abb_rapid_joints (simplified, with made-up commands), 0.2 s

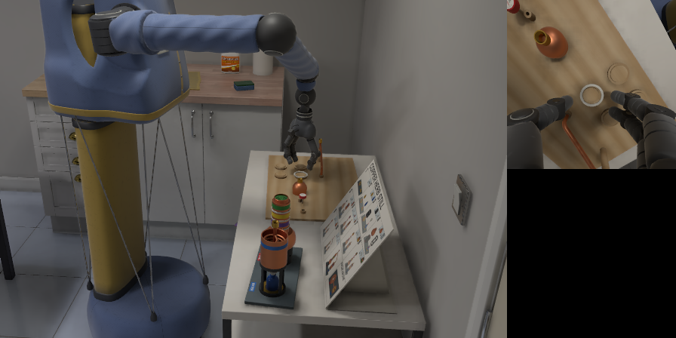R joints 97 7 -119 103 -62 1 31, 648 99 76, 0 -1 -100, -89 45 0, 63, tips 0 -44 176, 15 42 178, -15 42 178. Torso joints 780. Base. Camera 1087 -1845 994, -28 86 -43, 95 32 2
MoveAbsJ [97.4,7.4,-118.7,103.3,-61.8,1.0,30.9], v10, fine, tool0;
g_MoveTo 63.1;
Set_thumb [0.0,-43.5,176.5];
Set_index [15.2,42.2,178.0];
Set_middle [-15.2,42.0,177.8];
Set_torso [780.4];
Set_base [0.0,0.0,0.0];

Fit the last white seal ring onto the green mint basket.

MoveAbsJ [96.7,6.9,-119.6,102.8,-60.6,0.3,30.5], v80, fine, tool0;
g_MoveTo 63.3;
Set_thumb [0.0,-44.1,176.5];
Set_index [15.2,42.6,178.1];
Set_middle [-15.2,42.7,177.9];
Set_base [0.0,0.1,0.0];
